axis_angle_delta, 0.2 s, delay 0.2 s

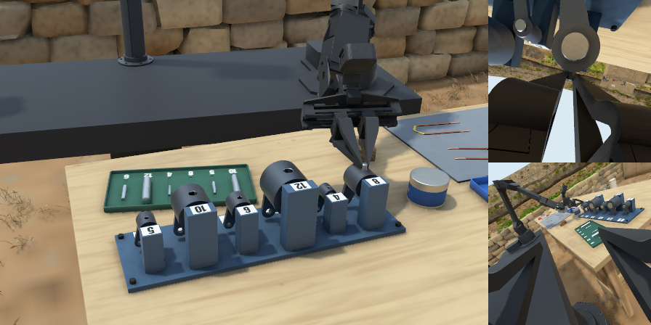R 262 -272 197, 36 93 -8, 91 -37 -20, 66. L 557 289 97, 93 -12 -36, 12 99 0, 8. Camera 1215 -41 480, -86 20 -48, 22 97 1

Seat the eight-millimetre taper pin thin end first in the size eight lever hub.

right position: 0.0 0.0 0.0; rotation: 0.60 0.79 -0.14 0.1
left position: 0.0 0.0 -0.1; rotation: 0.99 0.09 -0.10 0.2; gripper: 2.3
